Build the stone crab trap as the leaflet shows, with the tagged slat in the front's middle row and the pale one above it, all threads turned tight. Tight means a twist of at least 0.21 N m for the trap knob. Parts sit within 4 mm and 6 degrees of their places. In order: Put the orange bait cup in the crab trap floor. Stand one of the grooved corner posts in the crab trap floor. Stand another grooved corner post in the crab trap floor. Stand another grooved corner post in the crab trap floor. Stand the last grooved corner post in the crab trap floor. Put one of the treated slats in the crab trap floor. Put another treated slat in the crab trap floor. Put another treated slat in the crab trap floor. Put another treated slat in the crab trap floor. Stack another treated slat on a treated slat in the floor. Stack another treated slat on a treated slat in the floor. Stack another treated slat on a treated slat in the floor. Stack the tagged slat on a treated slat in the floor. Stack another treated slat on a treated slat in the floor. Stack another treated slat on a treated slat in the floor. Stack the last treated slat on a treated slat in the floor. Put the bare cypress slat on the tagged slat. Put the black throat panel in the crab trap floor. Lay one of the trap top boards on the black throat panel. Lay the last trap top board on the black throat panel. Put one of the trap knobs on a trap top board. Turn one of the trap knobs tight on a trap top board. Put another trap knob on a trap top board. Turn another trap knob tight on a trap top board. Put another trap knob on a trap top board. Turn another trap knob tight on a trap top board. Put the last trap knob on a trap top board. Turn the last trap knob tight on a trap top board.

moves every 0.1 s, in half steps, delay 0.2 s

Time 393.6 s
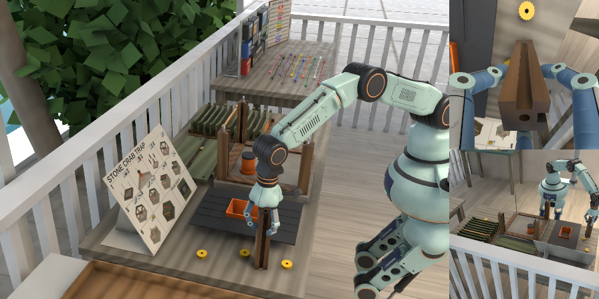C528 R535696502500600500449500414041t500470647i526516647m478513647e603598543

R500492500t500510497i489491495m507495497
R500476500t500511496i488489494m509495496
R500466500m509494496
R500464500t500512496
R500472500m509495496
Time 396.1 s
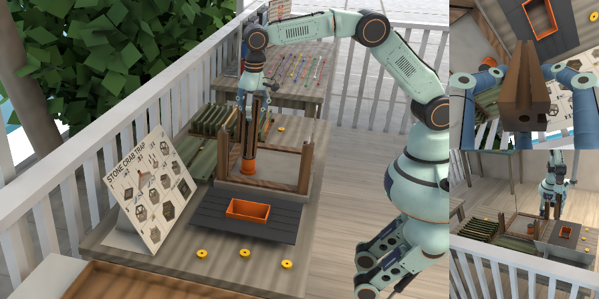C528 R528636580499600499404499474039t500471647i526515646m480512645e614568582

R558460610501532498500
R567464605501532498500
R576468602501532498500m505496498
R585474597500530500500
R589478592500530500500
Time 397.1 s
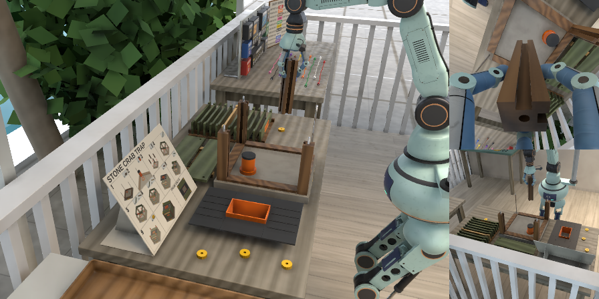C528 R568620636498600499405499532039t500471647i526514646m480512645e644548598

R592484591501530498500
R592490591501530498500
R592498591501532498500
R581518580501532498500m504496498
R561534564501530498500
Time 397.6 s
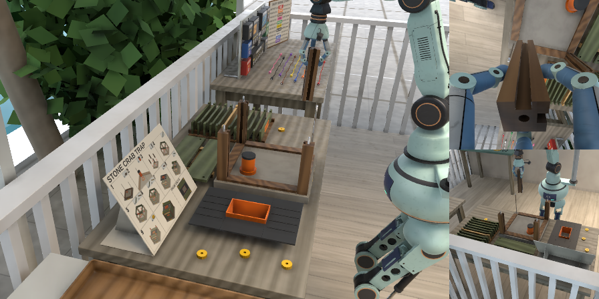C528 R593616661498600499418499558039t500471647i526514646m479512645e655545600

R533544536501518496500
R510546512
R500528500t501513495i488487494m503496499
R499508497500500500500
hold
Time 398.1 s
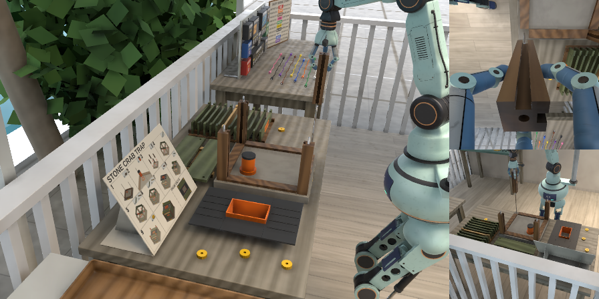C528 R604626672500600499430500571039t500471647i526514646m479512645e656545605

hold
hold
R501502503
R503504503
R503506503
R503508503
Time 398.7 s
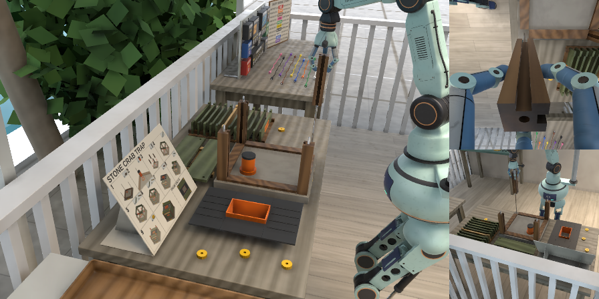C528 R604627672499600499430500571039t500471647i526514646m479512646e655545605

R502508501
R500508500
R500508500
R500506500
R500504500
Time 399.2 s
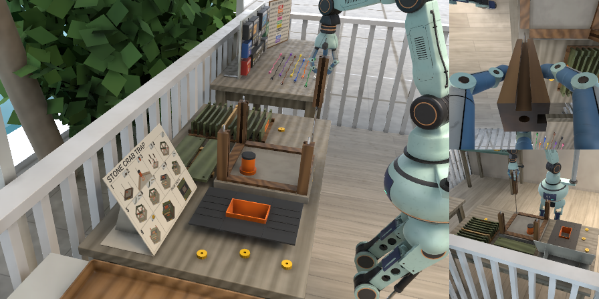C528 R605629673499600499430500571039t500471647i526514646m479512646e655546606

hold
hold
hold
R499502497501504498500
R496510494503508497500
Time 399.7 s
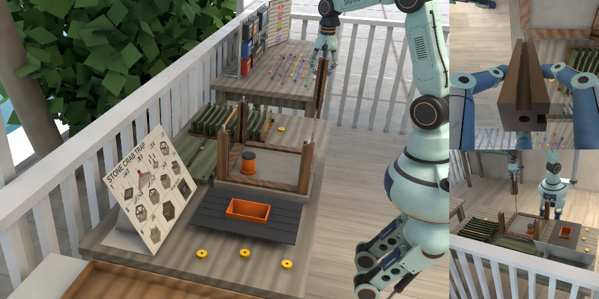C528 R605630673499600499430500571039t500471647i526514646m479512646e655546606

R495526496
R499542497t501513495m503498499
R502556501
R502566501
R500576500
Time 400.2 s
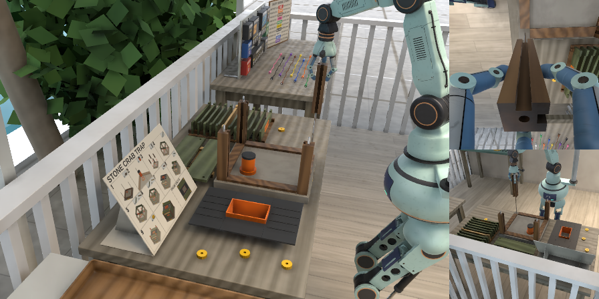C528 R604637672501600500432500574039t500471647i526514646m479512646e654546607

R500584500
R503588499
R503588499
R502588501
R502586501
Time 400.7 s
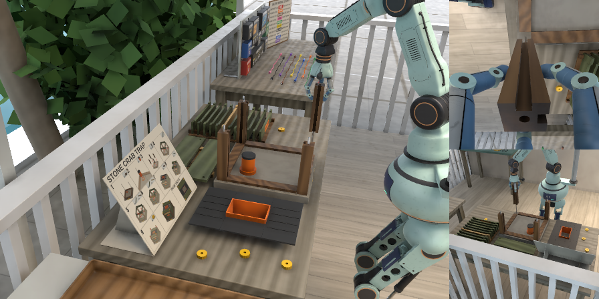C528 R604660673501600500432501574039t500472647i526515646m479512646e649550613

R503576499
R503562499
R503546499
R502534501
R503528499
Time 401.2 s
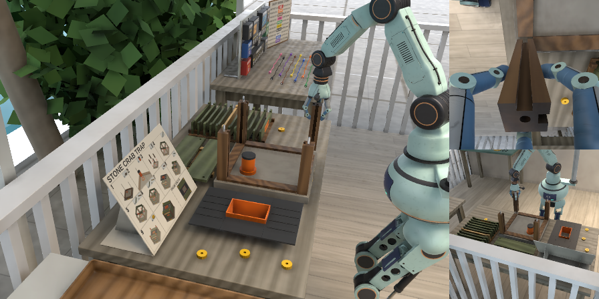C528 R605681673501600500432500574039t500472646i527515646m479512646e642557622

R503526499t501509497i490491496m502497499
R503514499t500503499i497497499m501499500
Rt500499500i501500500m499501500
Rt500497500i503501500m497502500
R500500500t500495500i504501500m495502500
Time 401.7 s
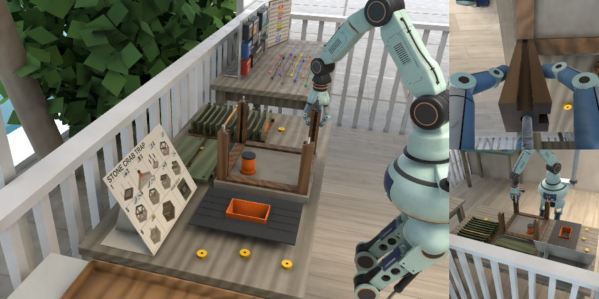C528 R605687673501600500432500574040t500472646i527516646m479513646e639561625

Rt500490500i508504500m489506500
Rt500492500i508504500
Ri502502500m493504500
hold
hold
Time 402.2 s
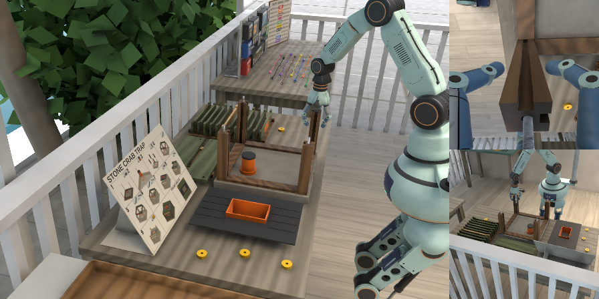C528 R605687673501600500432500574061t500462646i536520647m469518646e639561625

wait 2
R500470500
R500438500
R500418500
R500412500
R500422500
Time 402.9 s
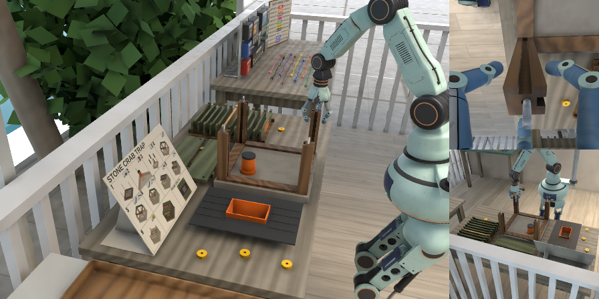C528 R605681673501600501432500574062t500461646i534520647m467519646e641558622

R500436500
R499464502
hold
R500500500
hold
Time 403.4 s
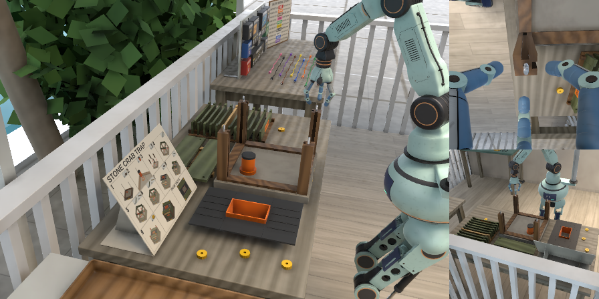C528 R605662673500600501432500574062t500461646i534520647m467519646e648551615

hold
B501498500
B502495500
B502492500
B503489500
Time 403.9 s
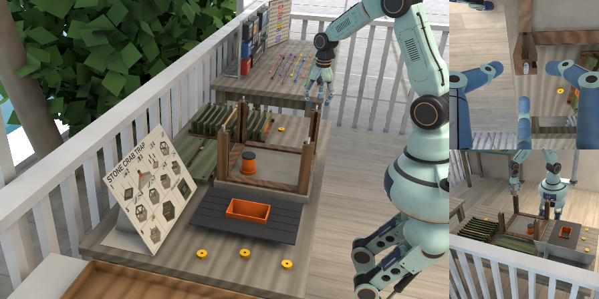C528 R605662673501600500432500574062t500461646i534520647m467519646e647551615

B504486500
B505482500
B505479500
B506477500
B507474500
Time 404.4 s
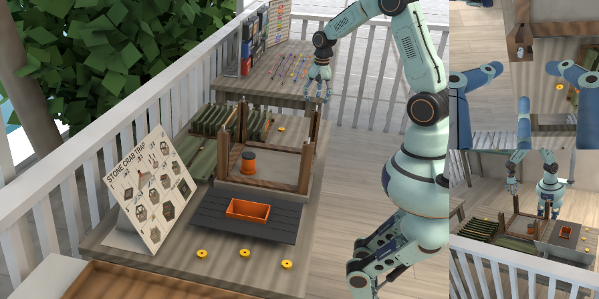C528 R605662681501600500432500574062t500461646i534520647m467519646e647551622

B507472500
B508470500
B508468500
B509466500
B509464500
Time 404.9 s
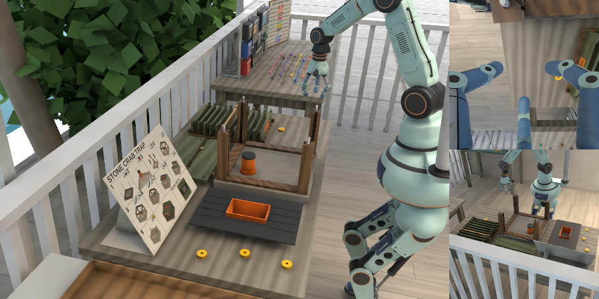C528 R605662697501600500432500574062t500461646i534520647m467519646e648551637

B510462501
B510461501
B510462500
B510462500
B510461500
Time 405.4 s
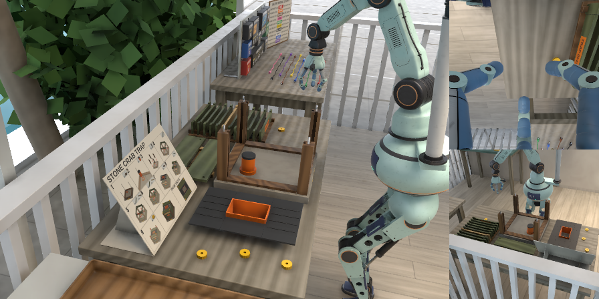C528 R606662718501600500432500574062t500461646i534520647m467519646e648551658

B510462500
B510462500
B510462500
B509463500
B509465500
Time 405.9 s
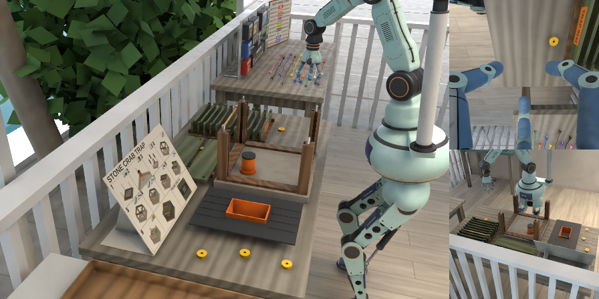C528 R606662739501600500432500574062t500461646i534520647m467519646e649551679

B509467500
B508469500
B507471500
B507473500
B507475500
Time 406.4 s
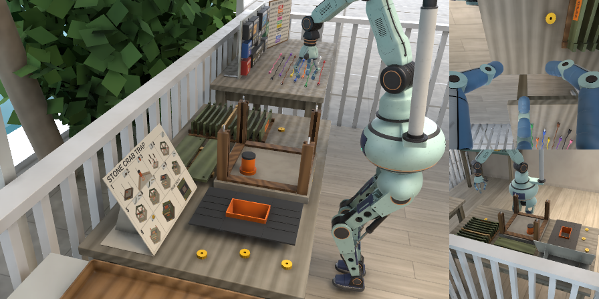C528 R606662759501600500432500574062t500461646i534520647m467519646e649551699

B506479500
B505481500
B504484500
B503487500
B502491500
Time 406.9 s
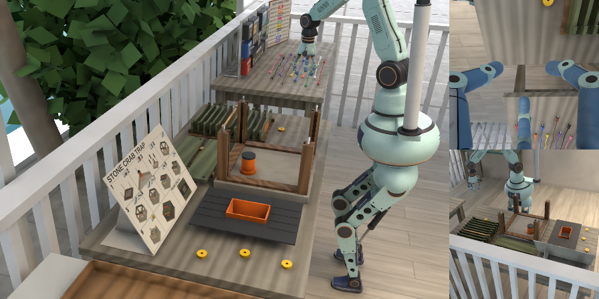C528 R607662771501600500432500574062t500461646i534520647m467519646e650551712

B502494500
hold
hold
hold
hold
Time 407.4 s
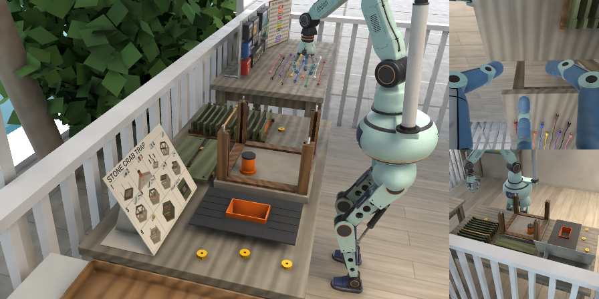C528 R607662775501600500432500574062t500461646i534520647m467519646e650551717

hold
R479498492500494500500t500502500i498499500m502499500
R455498483500488500500t500511500i490494500m510494500
R427512472500482500500t500511500i490494500
R407528464500480500500t500512500i490494500m510494500
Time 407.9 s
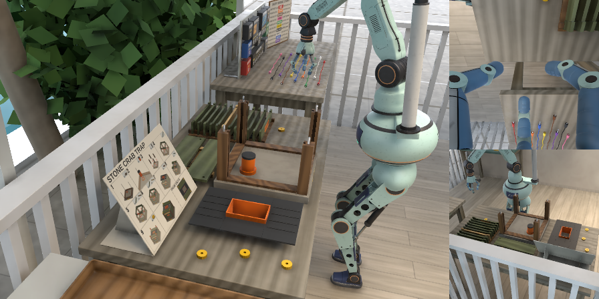C528 R604662774501600500430500571060t500462646i533519647m468519646e649552717

R399538461500480500500t500508500i492496500m507496500
R401548458499478502500t500503499i495497498m505497498
R410558457499478502500t500504500i496498500m503498500
R417568455499478502500t500502499i497498499m502499499
R424578454499478502500t500506499i493496498m506496498
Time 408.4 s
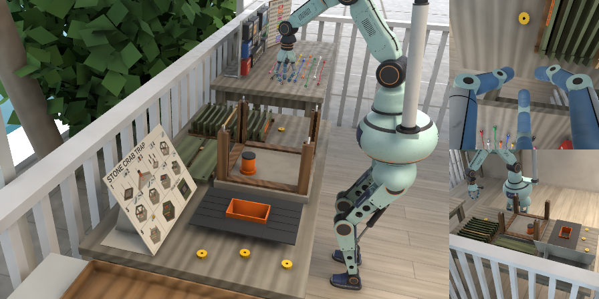C528 R579671763501600500418501557030t500476646i520512646m480511646e636559718

R430582454501478503500t500501500i499499500m501500500
R434586453501480503500t500503499i495497498m505497498
R441590454499480502500t500499501i501500501m499501501
R446590458499480502500t500504499i495497498m504498499
R453586465499480502500t500500501i500500501m499501501
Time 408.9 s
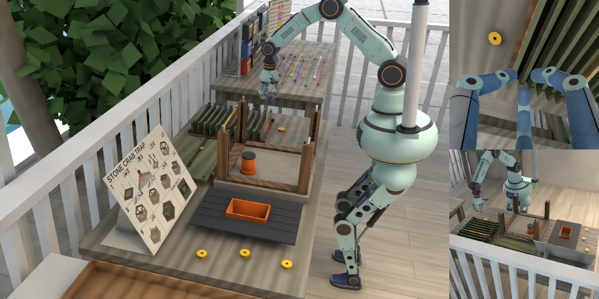C528 R559693750501600501408501539020t500481645i515509645m485509644e619574718

R472570478499486502500t500504498i495497498m505497498
R490552492t500498501i504502502m497501502
R498526499
R502508501501500503500t500497502m496502502
hold
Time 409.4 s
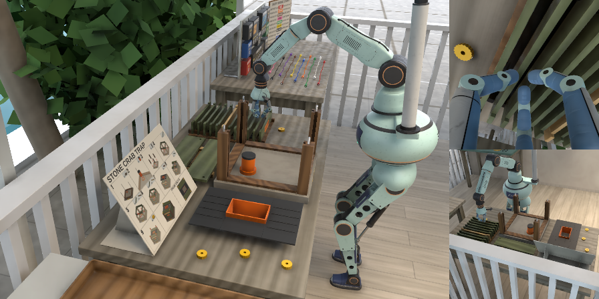C528 R551712744501600500404501528018t500482645i514508645m485508645e607589718

hold
R500500500
hold
R500506500
R501516498
R501522498
R500522500
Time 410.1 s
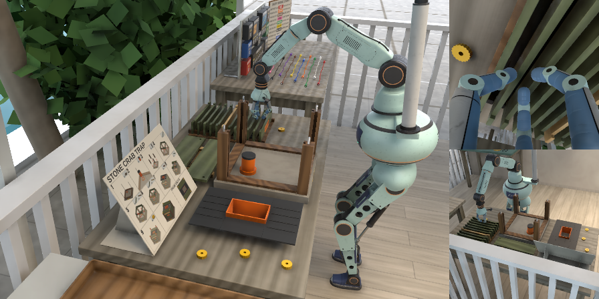C528 R551713744500600501404500528024t500480647i517510646m483510646e607590718

R500520500
R500520500
R500514500
R500508500
hold
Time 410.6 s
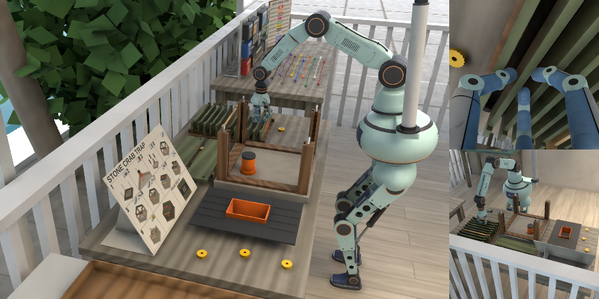C528 R551719744500600501404500528024t500480647i517510646m483510646e605593719

hold
Rt500505500i496498500m504498500
hold
Rt500506500i496498500m504498500
Rt500501500i499500500m504498500
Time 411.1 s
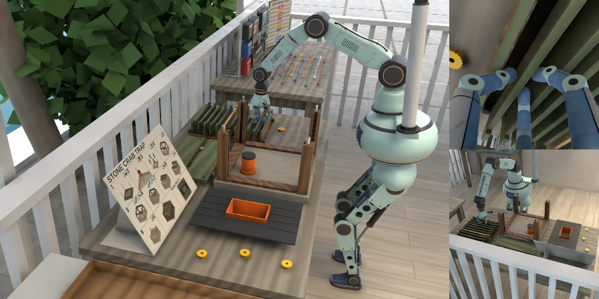C528 R551720744500600501404500528022t500481647i517509646m483509646e605594719

Rt500500499m504497500
Ri501500500m505497500
R500500500m505496499
Rm506496499
Rm506496499
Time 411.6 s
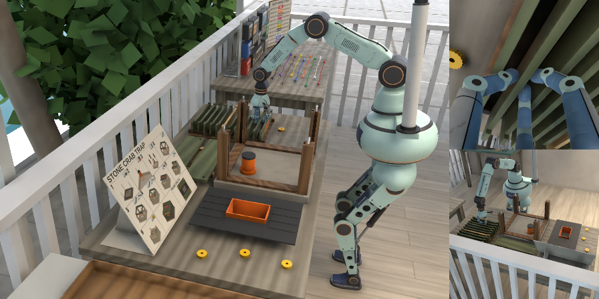C528 R551720744500600501404500528016t500483647i514509647m488508647e605594719

Rm505496499
Rt500504498i496498498m504496497
Rt500510496i488493494m511492492
Rt500516493i482490490m517488487
Rt500517491i483490489m518487486
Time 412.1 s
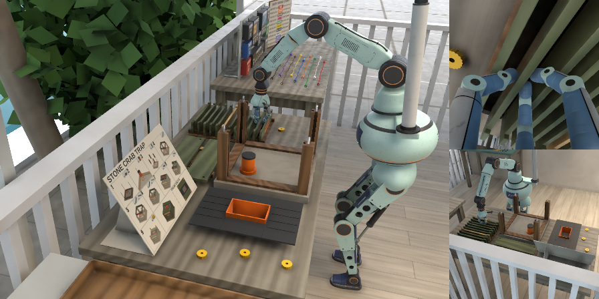C528 R551720744500600501404500528013t500482647i514508647m493506647e605594719

R500488500t500517491i487491491m516487487
R500470500i486491490
R500446500
R500426500m515487488
R500422500
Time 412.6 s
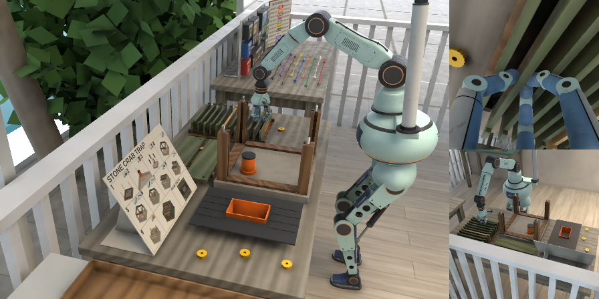C528 R551717744500600501404500528005t500484646i508506644m497506645e606592718

R500440500
R500460500
hold
R500496500
hold
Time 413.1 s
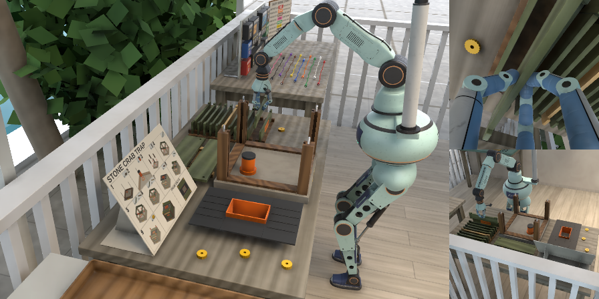C528 R551700744500600501404499528005t500484646i508506644m497506645e611581716

hold
R500474500
R500442500
R498408499i486491491m514486488
R496388499498500499500
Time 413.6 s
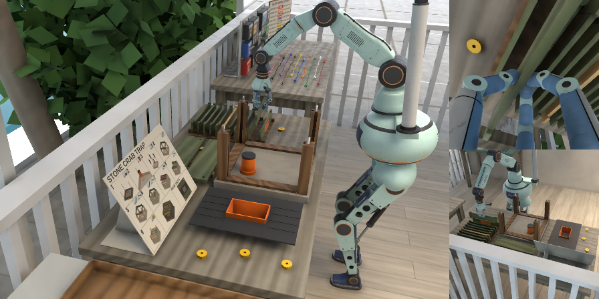C528 R551698744500600501404500528005t500484646i508506644m497506645e612580715

R493378491499500497500
R489378483
R479382471499502497500
R468390456499502497500
R456410436
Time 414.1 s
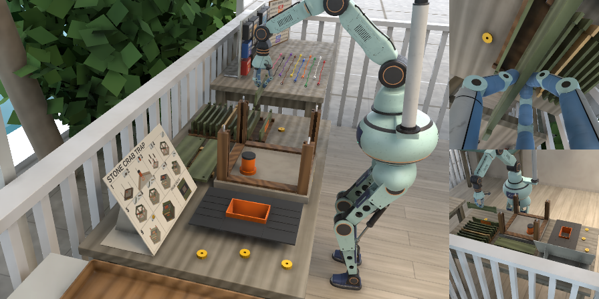C528 R550668742500600500404500528005t500484646i508506644m496505645e621568710

R444434418501500498500
R436464405
R432488397499500497500
R438498393499500497500
R443500386t500517491m513485489
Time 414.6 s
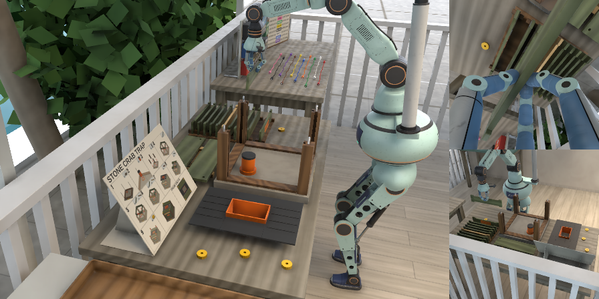C528 R537646723502600501404502529005t500484646i508506644m496505645e618567702

R455500384
R465500379498502499500
R476500379
R481502377
R484510374501500498500
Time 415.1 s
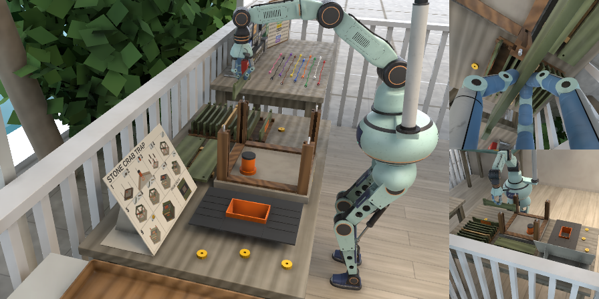C528 R523646691504600500404504529005t500484646i507506644m496505645e607578689

R483520382
R474536406
R467550436498500499500
R478554468
R492546493
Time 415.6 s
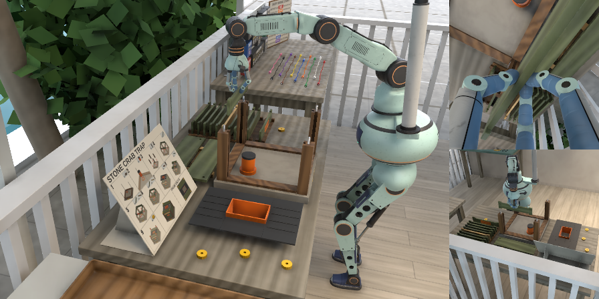C528 R518650660505600501405505530005t500484646i507506644m496505645e600592673

R499524502
hold
R500500500
hold
hold
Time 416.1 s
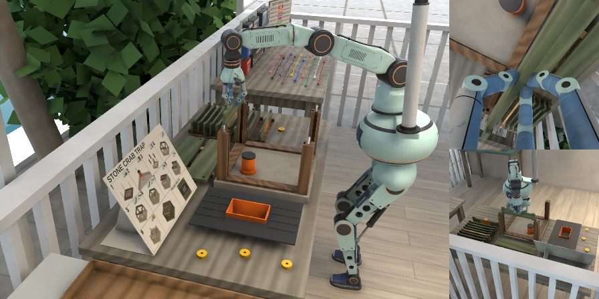C528 R515660656506600500405505530005t500484646i507506644m496505645e596600671

hold
hold
R502506501500498500500
R504512500500496500500
R504516500
R500516500
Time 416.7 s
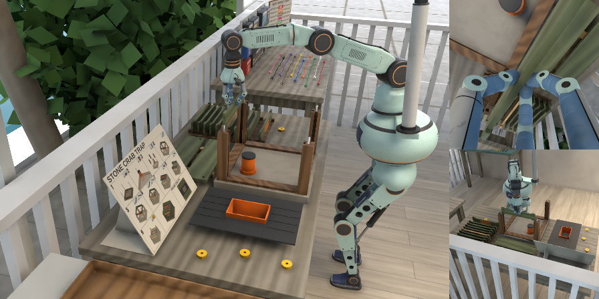C528 R515660656505600500404505529005t500484646i507506644m496505645e597599671

R500510500
hold
Rt501518490m512485489
hold
R500502500
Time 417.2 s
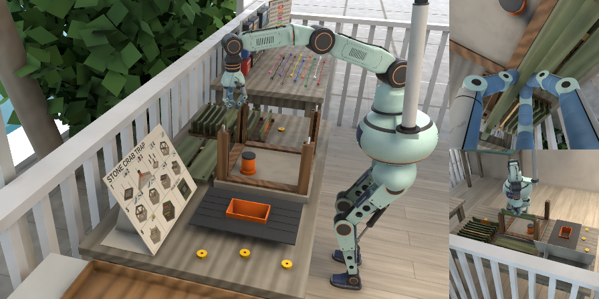C528 R515663655506600500404505528005t500484646i507506644m496505645e597598671

R500520500
R500540500
R500558500
R500572500
R500586500
R500594500499500502500
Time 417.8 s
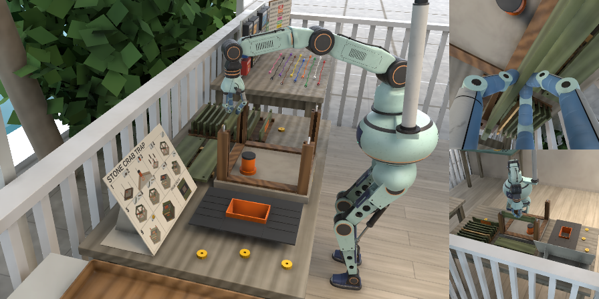C528 R515671655506600500404505528005t500484646i507506644m496505645e597600671

R500598500
R500598500
R500590500
R500578500
R502556501
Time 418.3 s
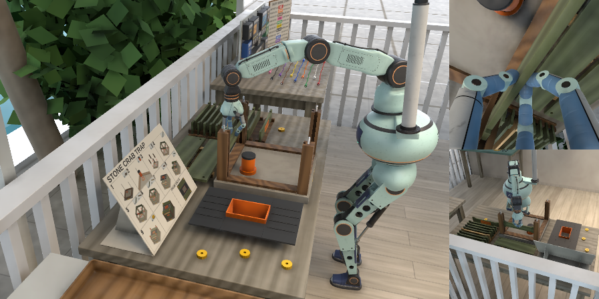C528 R515697655505600500404505528005t500484646i507506644m496505645e593610671

R500534500t500514493i490493493m509488493
R500514500t500505498i496498498m503496498
Rt500499500i501501500m499500500
R500500500t500497500i503501500m497501500
Rt500495500i504502500m496502500
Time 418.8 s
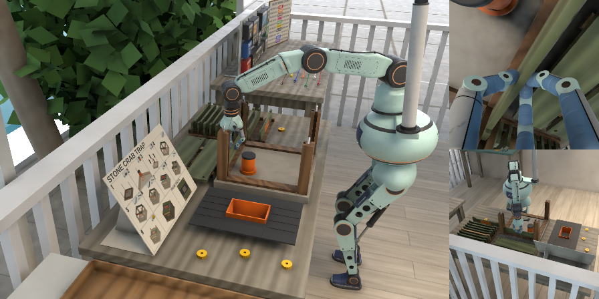C528 R515710655505600500404505528006t500484647i508506644m496506646e592618671

hold
Rt500499500m497501500
Rt500502499m496502500
Ri503501501m492503500
Rt500501500i504501502m493502501
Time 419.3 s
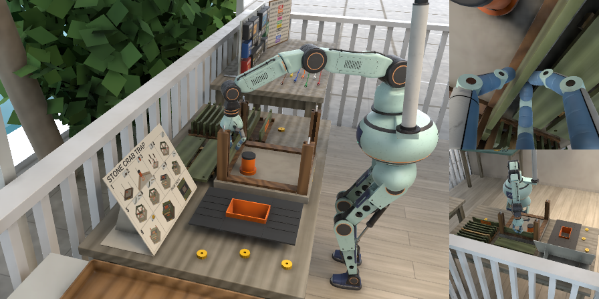C528 R515711655505600500404505528016t500478647i512508644m492508646e592617671

Ri504501502m494501501
hold
Ri502501501
R500496500
R500474500
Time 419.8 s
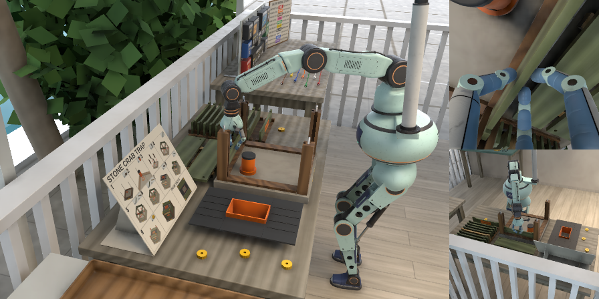C528 R515710655505600500404505528022t500480647i516509646m484510647e592617671

R500446500
R504418500
R508396501
R509382505
R508378512
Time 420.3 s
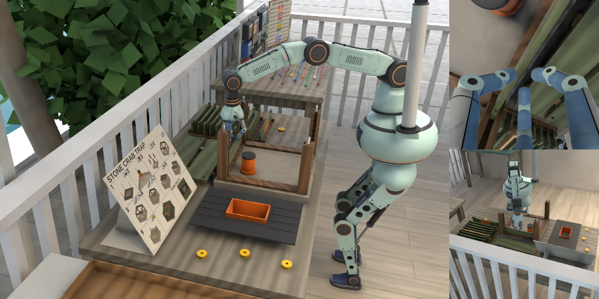C528 R516696655504600500404504528023t500480647i517510647m483510647e593610671

R509380521
R507380533
R506392552
R506408573500500500500
R504438596
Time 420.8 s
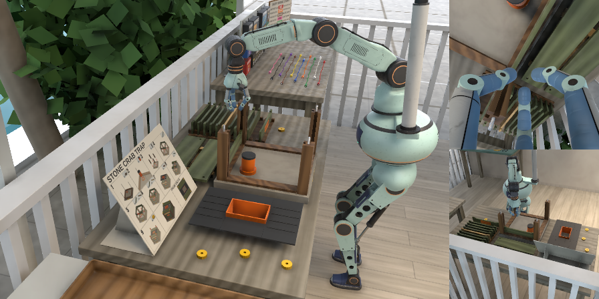C528 R518664661504600500404504528023t500480647i517510647m483510647e600592674

R504470613502500501500
R507490622
R515500623499500502500
R524506623
R531504619501500503500
